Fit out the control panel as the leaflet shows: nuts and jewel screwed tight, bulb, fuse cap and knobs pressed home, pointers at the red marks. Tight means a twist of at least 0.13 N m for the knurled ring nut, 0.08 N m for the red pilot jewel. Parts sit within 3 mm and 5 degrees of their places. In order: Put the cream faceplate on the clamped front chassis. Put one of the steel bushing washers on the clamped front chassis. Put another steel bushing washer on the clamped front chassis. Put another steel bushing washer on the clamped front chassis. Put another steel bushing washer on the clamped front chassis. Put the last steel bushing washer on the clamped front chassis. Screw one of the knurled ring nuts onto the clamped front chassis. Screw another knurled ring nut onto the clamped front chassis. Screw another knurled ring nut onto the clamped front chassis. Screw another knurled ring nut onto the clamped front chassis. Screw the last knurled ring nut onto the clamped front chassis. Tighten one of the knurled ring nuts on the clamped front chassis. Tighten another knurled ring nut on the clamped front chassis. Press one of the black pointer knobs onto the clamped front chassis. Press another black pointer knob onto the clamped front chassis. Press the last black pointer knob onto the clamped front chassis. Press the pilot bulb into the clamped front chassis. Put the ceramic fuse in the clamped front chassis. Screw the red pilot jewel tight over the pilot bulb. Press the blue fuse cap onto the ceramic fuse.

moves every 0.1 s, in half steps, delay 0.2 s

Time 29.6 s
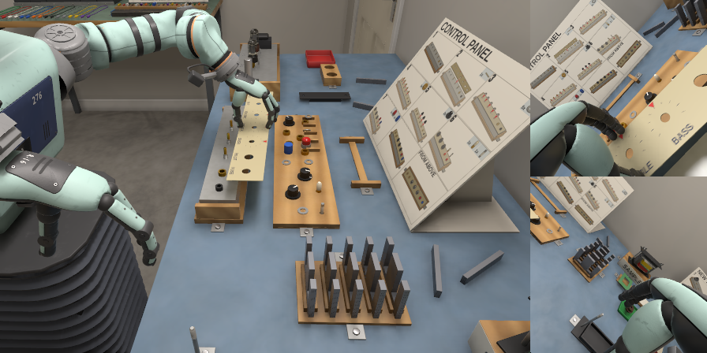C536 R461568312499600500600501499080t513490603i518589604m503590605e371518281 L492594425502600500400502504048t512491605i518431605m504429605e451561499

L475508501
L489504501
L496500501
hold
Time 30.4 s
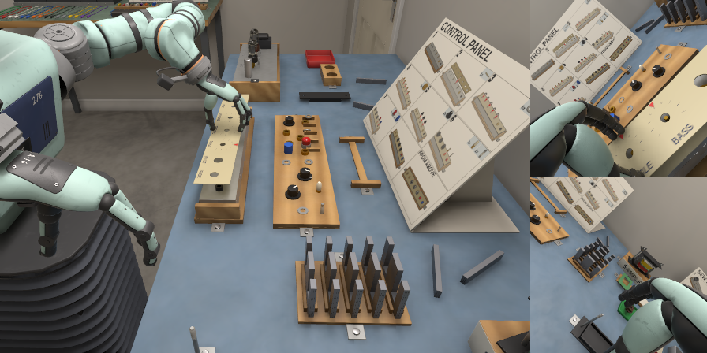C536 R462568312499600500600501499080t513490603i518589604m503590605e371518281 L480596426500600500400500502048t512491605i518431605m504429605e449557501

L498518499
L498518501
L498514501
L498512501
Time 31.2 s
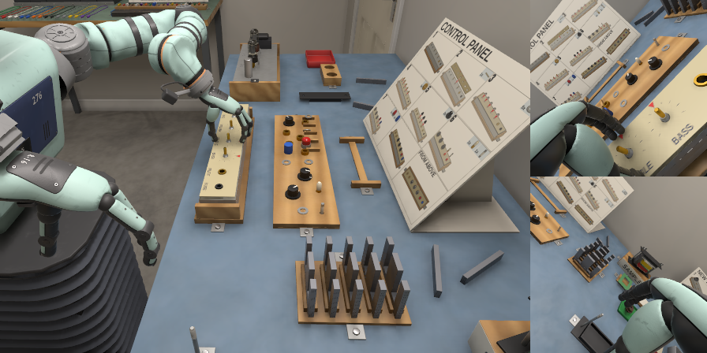C536 R462568312500600500600500499080t513490603i518589604m503590605e371518281 L481603426500600500400500500048t512491605i518431605m504429605e450562501

hold
L498500499500500500500
hold
L498498501
L498488501
L498474501
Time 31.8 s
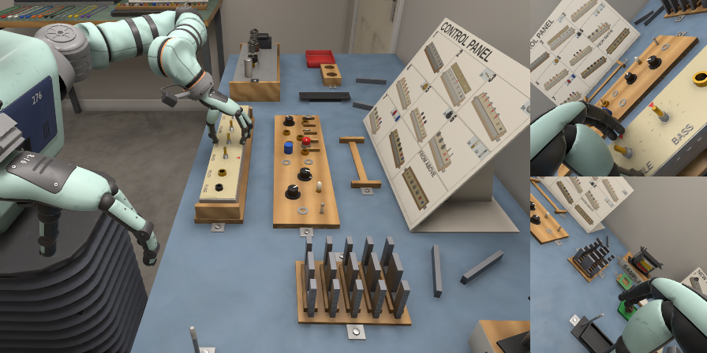C536 R462568312500600500600500499080t513490603i518589604m503590605e371518281 L481604426501600500400501500048t512491605i518431605m504429605e450562500

L498466501
L498464499
L498470499
L498480501
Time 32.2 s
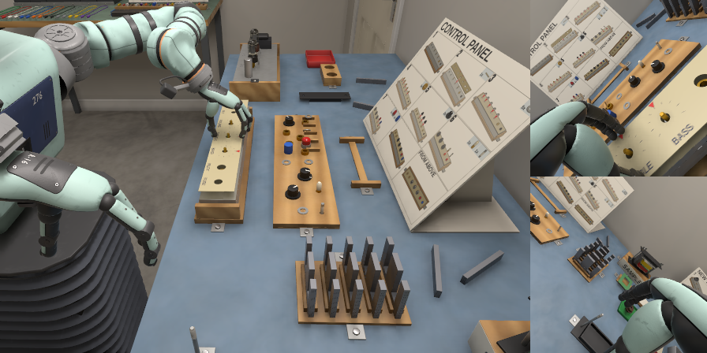C536 R462568312499600500600501499080t513490603i518589604m503590605e371518281 L481599426500600500400500500048t512491605i518432605m504429605e449559501

L498488501
hold
hold
L498500499
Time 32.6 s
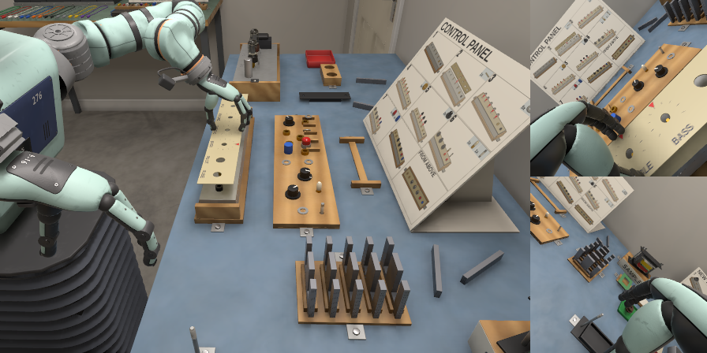C536 R462568312499600500600501499080t513490603i518589604m503590605e371518281 L481596426500600500400500500048t512491605i518432605m504429605e449556500

L498506499
L498512501
L498518501e502524501
L500518500
L498516499
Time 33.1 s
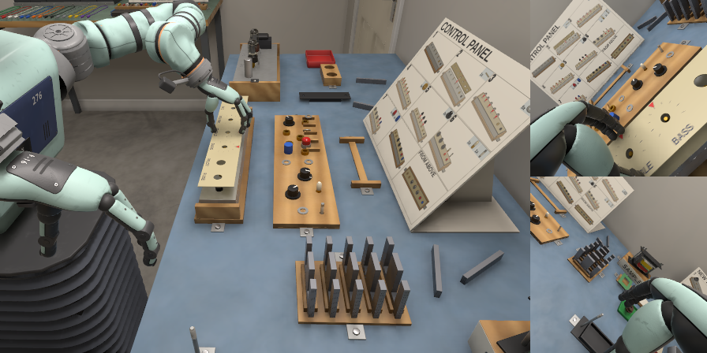C536 R462568312500600500600501499080t513490603i518589604m503590605e371518281 L481598426500600500400500500048t512491605i518432605m504429605e449558500

L498512501
L498510501
L498508501
L498508501
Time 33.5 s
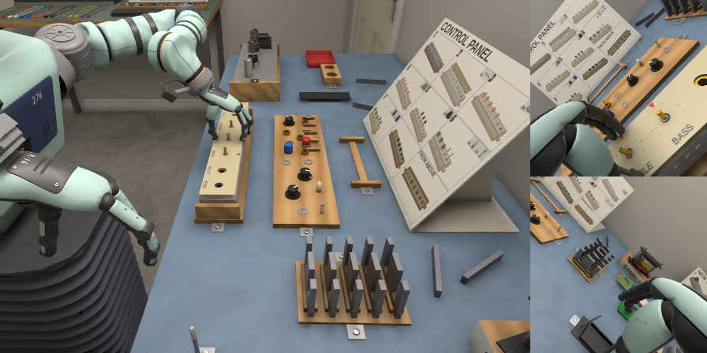C536 R462568312499600500600501499080t513490603i518589604m503590605e371518281 L481602426500600500400500500048t512491605i518432605m504429605e450562500

hold
hold
hold
L498486501
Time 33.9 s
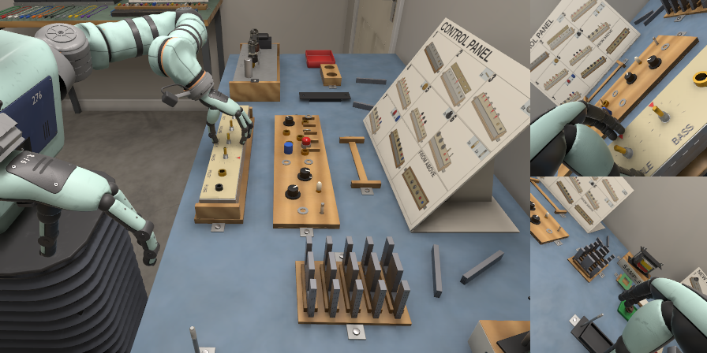C536 R462568312500600500600500499080t513490603i518589604m503590605e371518281 L481604426501600500400501500048t512491605i518432605m504429605e450563501

L498474501
L498466499
L498464499
L498472501
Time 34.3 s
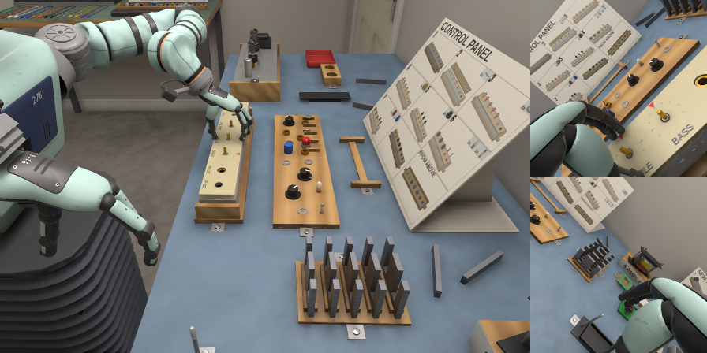C536 R462568312499600500600501499080t513490603i518589604m503590605e371518281 L481601426501600500400501500048t512491605i518432605m504429605e450561501

L498480501
L498488499
hold
hold
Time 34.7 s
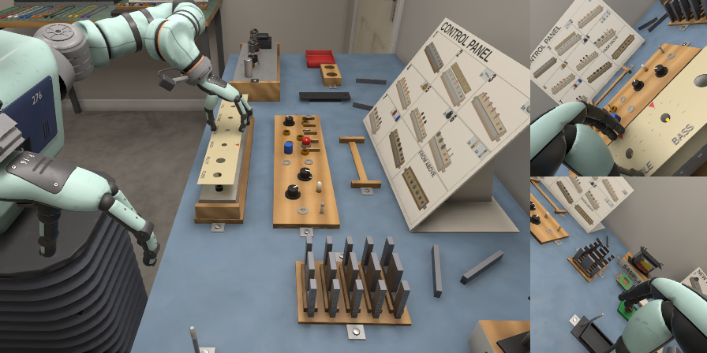C536 R462568312499600500600501499080t513490603i518589604m503590605e371518281 L481596426500600500400500500048t512491605i518432605m504429605e449557500

L498496501
hold
L498500501
L498506501
L498514501
L498518501
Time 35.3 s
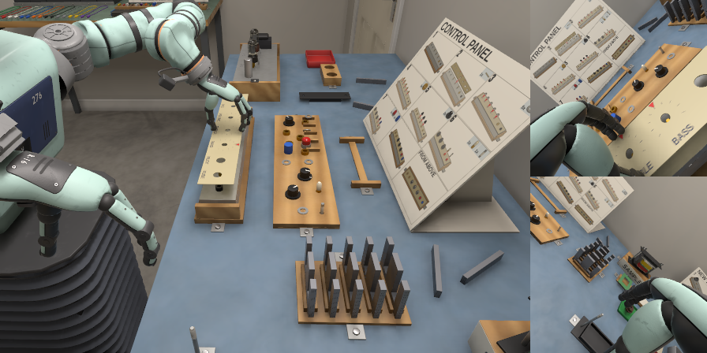C536 R462568312500600500600500499080t513490603i518589604m503590605e371518281 L481596426500600500400500500048t512491605i518432605m504429605e449557500

L498518501
L498516499
L498512499
L498510501
